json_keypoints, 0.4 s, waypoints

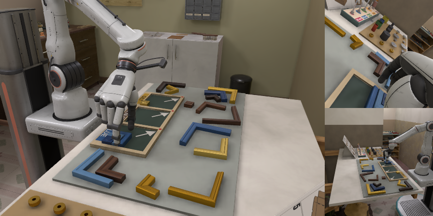R 433 -234 56, 1 -6 -100, 1 -100 6, 53, tips 21 15 177, 22 117 178, 9 62 105, -13 56 91, -30 56 83. Base. Camera 767 -878 472, -28 86 -42, 95 31 0
{"arm": {"points": [431.9, -227.0, 175.6, 432.7, -197.4, 53.7, 433.5, -270.1, 57.8], "thumb": [21.5, 15.5, 176.7], "index": [21.7, 117.4, 177.8], "middle": [9.0, 61.8, 104.6], "ring": [-13.5, 55.9, 91.0], "little": [-30.5, 56.1, 83.2]}, "base": [0.0, 0.0, 0.000]}

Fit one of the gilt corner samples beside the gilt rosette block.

{"arm": {"points": [449.8, -249.9, 209.0, 451.3, -224.2, 87.6, 449.9, -287.3, 90.7], "thumb": [21.5, 20.6, 176.7], "index": [21.7, 110.8, 177.8], "middle": [9.0, 61.5, 105.3], "ring": [-14.5, 56.8, 93.8], "little": [-30.1, 55.8, 84.1]}}
